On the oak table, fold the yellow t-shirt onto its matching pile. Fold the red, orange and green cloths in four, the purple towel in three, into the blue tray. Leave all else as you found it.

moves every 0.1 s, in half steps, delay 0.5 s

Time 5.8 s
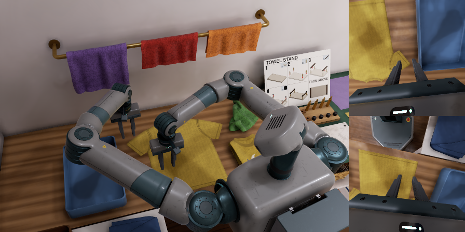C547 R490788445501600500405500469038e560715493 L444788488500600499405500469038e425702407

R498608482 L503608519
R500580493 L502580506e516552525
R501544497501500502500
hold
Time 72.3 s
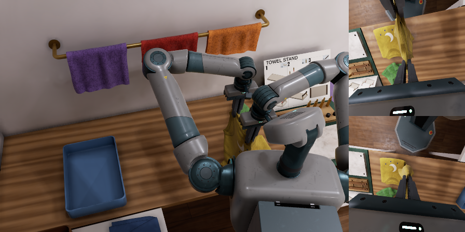C547 R574759457498600510403500476007e654686483 L565759493499600503403500476007e482681482

R502434499 L499434498
R503432501 L500432500
R506432501502498499500 L501432502501498502500
R514436503 L509436504
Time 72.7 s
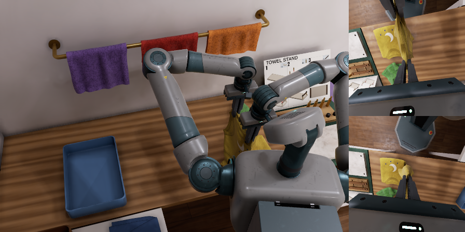C547 R574758457498600509403500476007e654686482 L565758493499600503403500476007e482681482

R522440505e531472482 L520440506
R535446506e543478482 L532444506500500500500
R543450508e553484483 L541448509
R551460510e559494484 L551458510
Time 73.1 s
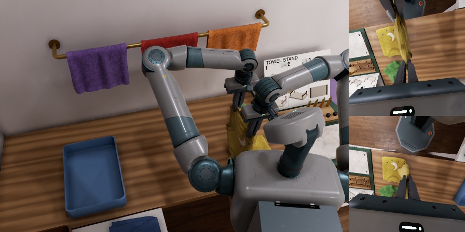C547 R574750458497600509403500475007e655681480 L564750493500600503403500476007e481677479

R557470511e564502485 L557470511
R561480514e568510488 L561482514
R563488514e571516488 L563488514
R565492513e570518487 L566492515
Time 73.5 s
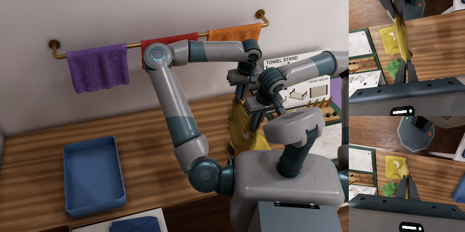C547 R577739459498599510403500475007e659676477 L566739495499600503403500475007e484672478

R565494513e570518484 L566494515502500499500
R565496513 L566496515
R566498515 L565498513
R566500515 L563500514e567500512
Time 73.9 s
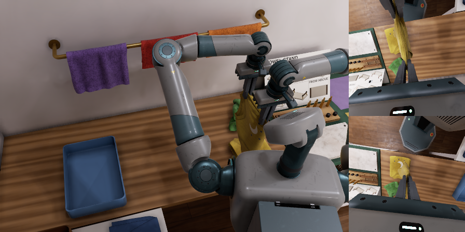C547 R585734461497599510403500474007e668675475 L575734497499600503403500475007e492669479

R565502516 L565502516e567500509
R563502514 L565502516
R563502514 L563502514
R563502514 L563502514
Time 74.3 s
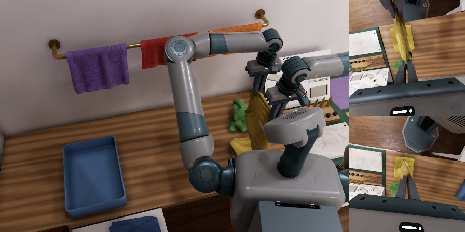C547 R596733464497599510403500475007e679678472 L585733500499600503403500475007e502668482

R561502514 L561502514
R544502510 L544500510
L524500504
hold
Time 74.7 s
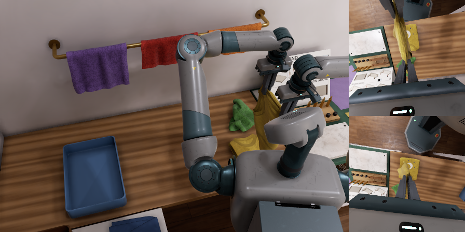C547 R606733467497599510403500474007e690682469 L596734502499600503403500474007e513668483

hold
R498498497
hold
hold
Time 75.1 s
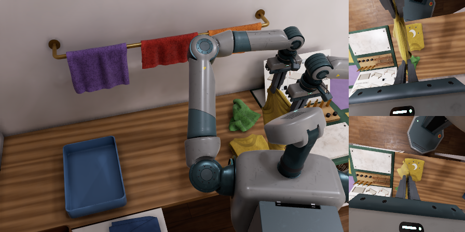C547 R616734469497599510403500475007e699686465 L606734505499600503403500474007e523669484

hold
R496498498
L494498499
hold
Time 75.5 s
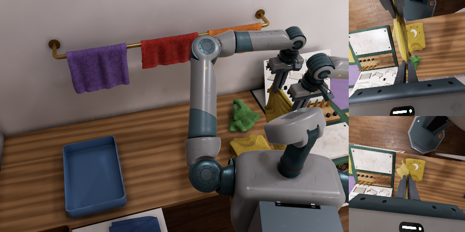C547 R617734469498599510403500475007e700687465 L607734505499600504403500474007e524669484

R496498498
hold
L499498498
hold
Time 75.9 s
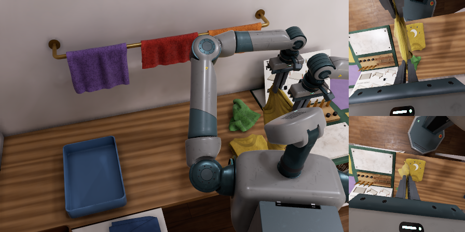C547 R617734469498599510403500475007e701687465 L607734505499600504403500474007e524669484

hold
hold
hold
hold
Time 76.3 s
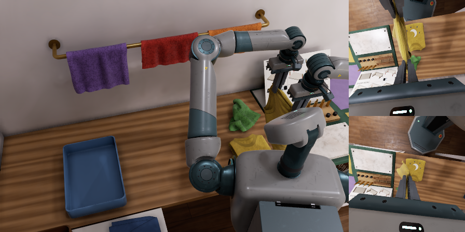C547 R617734469498599510403500475007e700687465 L606734505499600504403500474007e524669485

hold
hold
R498500497 L496500498
R495512496 L495514496
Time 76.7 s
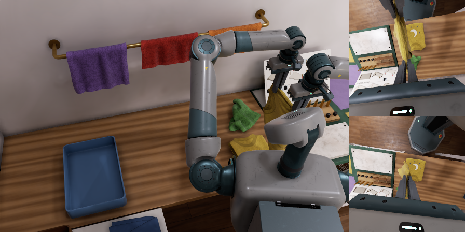C547 R617734469498599510403500475007e700687465 L607734505499600504403500474007e524669485

R492528495e500514507 L491528496
R487538494e496518512 L487538494
R481540493e491518515 L482538495
R473536491e481514519 L473536491
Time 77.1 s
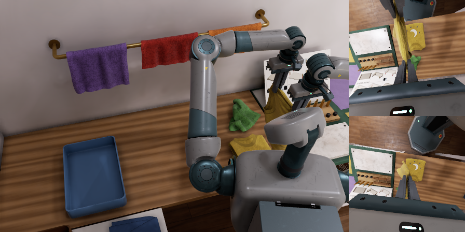C547 R617734469498599510403500475007e700687465 L607734505499600504403500474007e524669485

R466532488 L466532491
R462530489 L462530489
R461530487 L461530487
R461530487 L461530487
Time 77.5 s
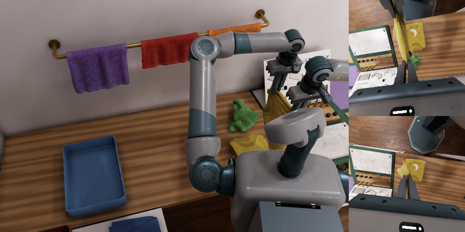C547 R616738469498599510403500475007e700688466 L606738505499600504403500475007e523671485

R461528487 L461530487
R461528487 L462528489
R462528489 L462528489e468510501
R462530489 L461528487
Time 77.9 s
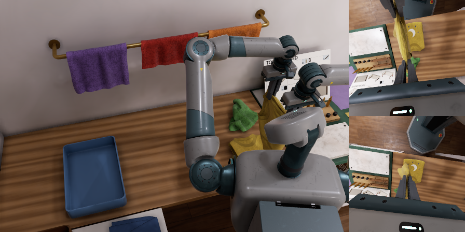C547 R612744468498599510403501475007e696689469 L601744504499600504403500475007e518673487

R461530487 L461528487
R461528487 L461528487
R461528487 L461528487
R461528487 L461530487
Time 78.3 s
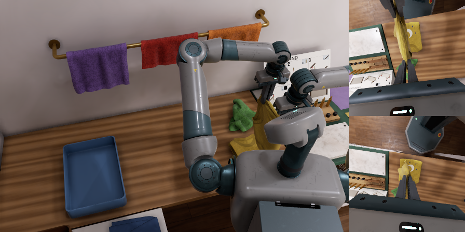C547 R606748466498599510403501475007e690691473 L595749502500600504403501475007e512675487

R461530487 L462530489
R461528487 L462528489
R464528487e463510516 L462528489
R464528487 L462528489
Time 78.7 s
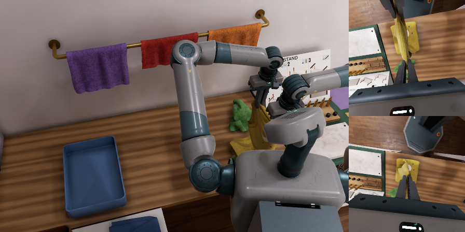C547 R600753465498599510403501475007e683692477 L589753501500600504403501474007e506676487

R464528487 L461528487
R461530487 L463528486
R462530489 L462530489
R464530487 L464530487
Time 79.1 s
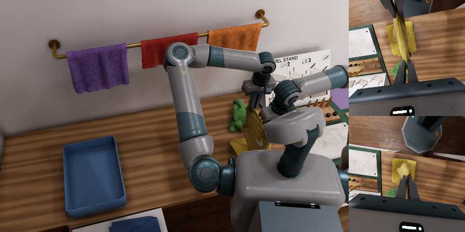C547 R593758463498599510403501475007e675694480 L583758499500600504403501474007e500679487

R464530487 L464530487
R464530487 L464528487
R464528487 L464528487e471514495
R464528487 L464530487
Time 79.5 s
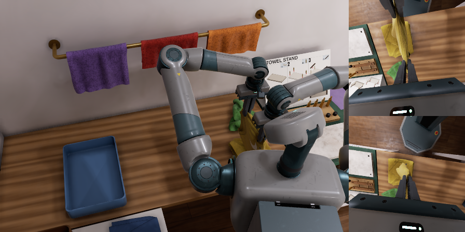C547 R588763462498599510403501475007e668696483 L577763498500600504403501474007e494682487

R465528486 L466528488
R475520490 L476520492
hold
hold
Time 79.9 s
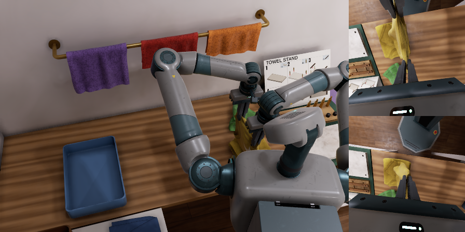C547 R582768460498599510403501475007e661698485 L571768496500600504403501474007e489685486

hold
L501498497
hold
hold
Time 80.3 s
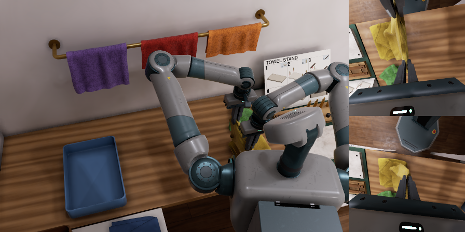C547 R576773459498599510403501475007e654701487 L566773495500600504403501474007e484687485

hold
R503500498
hold
hold
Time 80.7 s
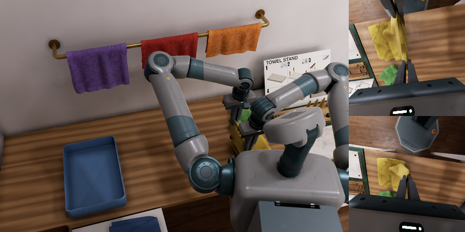C547 R575773458498599510403501475007e653702487 L565774494500600504403500475007e483687485

hold
hold
R489500493 L487500494
R474502488 L472502489
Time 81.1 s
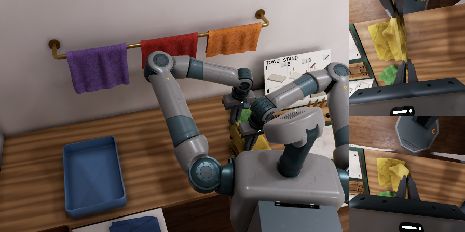C547 R575773458498599510403501475007e653702487 L565774494500600504403500474007e483687485

R460502485 L460502485
R457504485 L459504483
R474506488 L475506490
R497510495499500503500 L497510495
R520514502 L520514502499500503500
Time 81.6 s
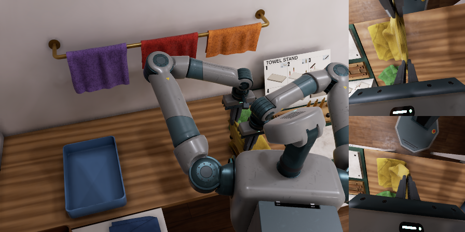C547 R575774458498599510403501475007e653702487 L564774494499600504403500474007e483687485

R535516506499500506500 L535516506499500506500
R541516509499500506500 L541516509499500506500
R543516508499500506500 L543516508499500506500
R542516507499500506500 L543516508500500507500
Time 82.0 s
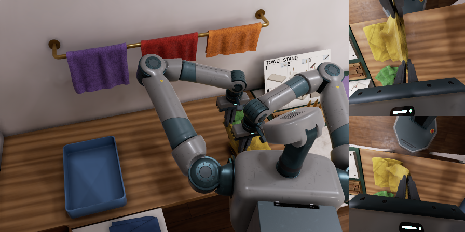C547 R569774457498599510403501475007e645702488 L558774492500600504403501474007e477688482

R540516508498500508500e573524492 L541516509500500507500
R540518508496500509500 L540518508499500510500
R540520508498500511500 L540520508498500511500e573504522
R540522508497500514500 L540522508497500514500
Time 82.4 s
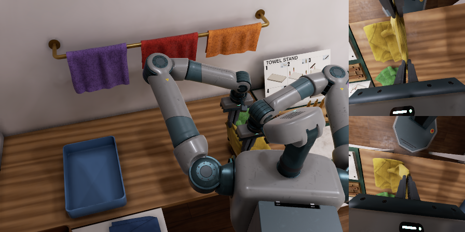C547 R574777458496599509403498474007e651705488 L563777494497600503403498474007e482689485

R539524506497500514500 L539522509497500514500
R538522507497500514500 L538522507497500514500
R538522507497498514500 L538522507499500513500
R536522508497498514500 L536522508499500513500
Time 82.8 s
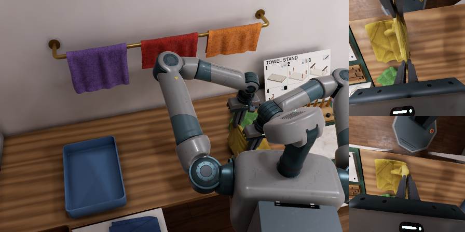C547 R580780459491599508404494474007e662709487 L569780495493600502404494474007e491690489

R538524507497500514500 L536522508497500514500
R538524507497500514500 L536522508497502514500
R536524505497500514500 L536524508497502514500
R535524506495500515500 L535524506497500514500
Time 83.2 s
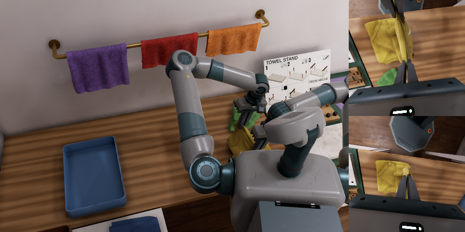C547 R586784461484598506404486474007e675715484 L576784497485599500404486474007e503691492

R532526506495500515500 L532526506496500517500
R530526507496498517500 L532526506496500517500
R530526507496498517500 L530528507497500518500
R530526507496500517500 L530526507497500518500
